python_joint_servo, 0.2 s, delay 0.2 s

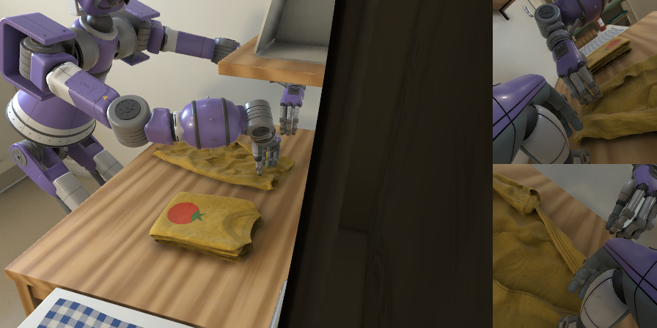R joints 104 14 -61 50 96 -77 -66, 618 -4 38, 0 5 -100, -6 100 5, 31, tips 15 24 124, 21 69 125, 4 69 125, -12 70 122. L joints 103 43 -67 62 127 -66 -74, 625 168 79, 8 -34 -94, -20 91 -35, 25, tips 15 -27 124, 21 -66 125, 4 -66 125, -13 -67 121. Torso joints 324. Base. Camera 940 -932 592, -32 81 -49, 92 39 3
right.servo_j([1.807, 0.237, -1.070, 0.879, 1.671, -1.346, -1.146])
right.gripper.move(0.031)
right.move_thumb(0.015, 0.024, 0.124)
right.move_index(0.021, 0.069, 0.125)
right.move_middle(0.004, 0.069, 0.125)
right.move_ring(-0.012, 0.070, 0.122)
left.servo_j([1.795, 0.750, -1.177, 1.079, 2.217, -1.157, -1.286])
left.gripper.move(0.025)
left.move_thumb(0.015, -0.027, 0.124)
left.move_index(0.021, -0.066, 0.125)
left.move_middle(0.004, -0.066, 0.125)
left.move_ring(-0.013, -0.067, 0.121)
torso.move(0.324)
base.move(0.000, 0.000, 0.000)

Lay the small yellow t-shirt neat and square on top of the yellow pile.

right.servo_j([1.816, 0.230, -1.084, 0.881, 1.655, -1.351, -1.132])
right.move_thumb(0.014, 0.024, 0.124)
right.move_index(0.021, 0.070, 0.125)
right.move_middle(0.004, 0.070, 0.125)
left.servo_j([1.798, 0.754, -1.173, 1.082, 2.213, -1.171, -1.285])
left.move_index(0.021, -0.067, 0.125)
